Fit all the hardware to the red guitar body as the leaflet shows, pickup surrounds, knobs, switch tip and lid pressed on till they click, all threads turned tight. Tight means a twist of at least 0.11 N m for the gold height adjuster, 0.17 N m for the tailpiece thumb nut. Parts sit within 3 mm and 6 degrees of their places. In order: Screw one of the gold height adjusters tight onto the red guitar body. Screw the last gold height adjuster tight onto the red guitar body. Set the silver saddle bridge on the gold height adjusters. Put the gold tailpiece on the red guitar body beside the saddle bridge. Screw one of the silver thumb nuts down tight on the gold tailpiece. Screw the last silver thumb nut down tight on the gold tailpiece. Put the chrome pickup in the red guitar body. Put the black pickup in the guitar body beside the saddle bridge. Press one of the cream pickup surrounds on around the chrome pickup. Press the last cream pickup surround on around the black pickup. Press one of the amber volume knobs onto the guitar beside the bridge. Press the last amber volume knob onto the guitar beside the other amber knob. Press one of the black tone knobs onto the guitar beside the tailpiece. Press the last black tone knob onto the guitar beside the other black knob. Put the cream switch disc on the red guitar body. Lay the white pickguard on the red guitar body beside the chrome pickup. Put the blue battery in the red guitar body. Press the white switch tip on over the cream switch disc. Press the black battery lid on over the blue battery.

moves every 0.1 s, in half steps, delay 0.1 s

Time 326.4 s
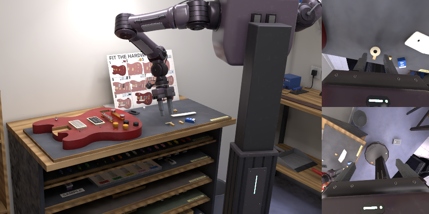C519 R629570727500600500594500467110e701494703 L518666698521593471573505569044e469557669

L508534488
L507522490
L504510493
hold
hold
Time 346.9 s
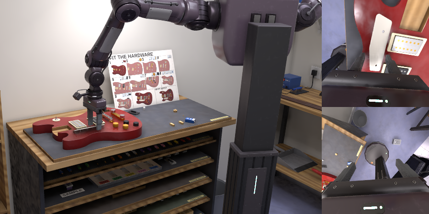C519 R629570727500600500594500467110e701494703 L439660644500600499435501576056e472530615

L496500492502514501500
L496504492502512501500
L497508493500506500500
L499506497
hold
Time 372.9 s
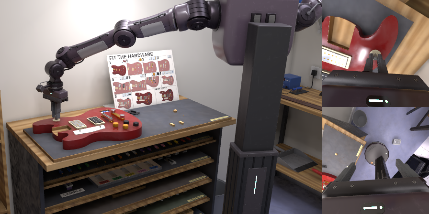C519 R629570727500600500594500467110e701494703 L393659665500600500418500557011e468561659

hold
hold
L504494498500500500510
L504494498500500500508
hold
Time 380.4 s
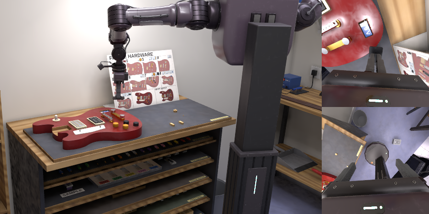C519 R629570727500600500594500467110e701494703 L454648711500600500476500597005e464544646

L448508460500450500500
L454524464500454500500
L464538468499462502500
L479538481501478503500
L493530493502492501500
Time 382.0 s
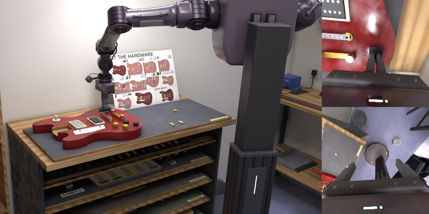C519 R629570727500600500594500467110e701494703 L442659703500600500441500581005e464546646

L502508497
L504508498
L503506499
hold
hold
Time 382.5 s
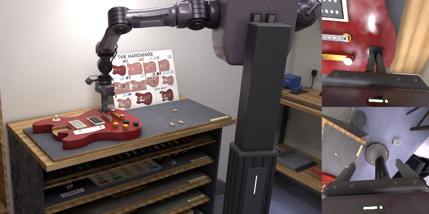C519 R629570727500600500594500467110e701494703 L442661702500600500441500581005e464547647

hold
L501504498
L501508498
L502510497
L502512497
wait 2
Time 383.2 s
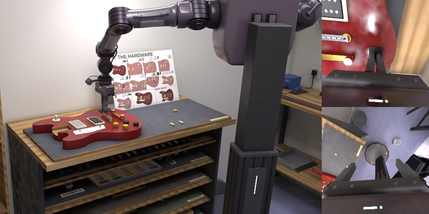C519 R629570727500600500594500467110e701494703 L442661702500600500441500581005e464547647

L501508498
L501504498
L501500498
L501496498
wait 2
L501496498499500502510
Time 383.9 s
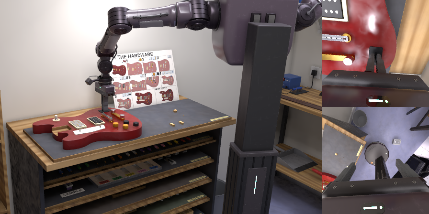C519 R629570727500600500594500467110e701494703 L442661702500600500441500581005e464547647

L501496498499500502508
hold
hold
hold
hold
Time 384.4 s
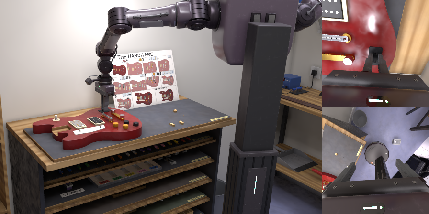C519 R629570727500600500594500467110e701494703 L442661702500600499441500581013e464547647

L504498498
hold
hold
L503482499
L502464497503500499540
L504442491503498499540
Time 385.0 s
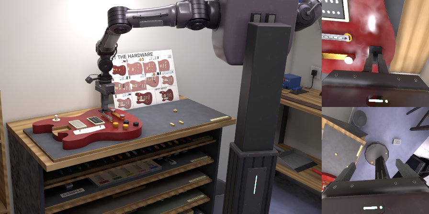C519 R629570727500600500594500467110e701494703 L442657702500600500441500581013e464545645

L503424481500496500540
L503416456500492500540
L504418433500490500540e511460423
L506426417500488500540e520464414
L507432411500486500540e529468411
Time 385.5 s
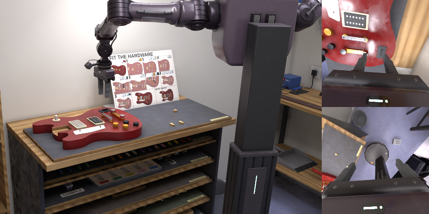C519 R629570727500600500594500467110e701494703 L442636689499600500435499576059e467535626

L507434408501486498540
L507436408499486497537
L506436410498486499500e544452435
L506436412500486500500e550436444
L507440418500488500500e550438454
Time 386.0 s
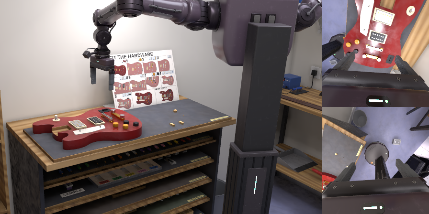C519 R629570727500600500594500467110e701494703 L444618664500600500425499566110e480522605

L507450432500492500500e545448465
L505464450498494499500e532462481
L502476468
L500488486
L502496494500500500500
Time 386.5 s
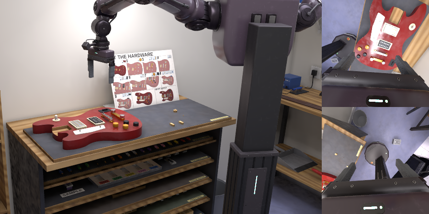C519 R629570727500600500594500467110e701494703 L444610652500600500422500563110e488513599

hold
hold
hold
hold
hold
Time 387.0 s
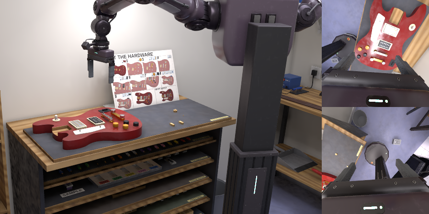C519 R629570727500600500594500467110e701494703 L444610652500600500422500563110e488513599

L504500498
hold
hold
hold
hold
hold
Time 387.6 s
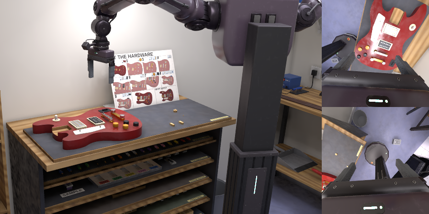C519 R629570727500600500594500467110e701494703 L445610652500600500422500563110e488513599

hold
hold
hold
hold
hold
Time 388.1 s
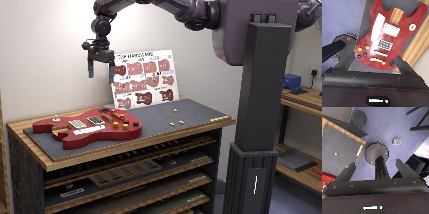C519 R629570727500600500594500467110e701494703 L445610652500600500422500563110e488513599

done
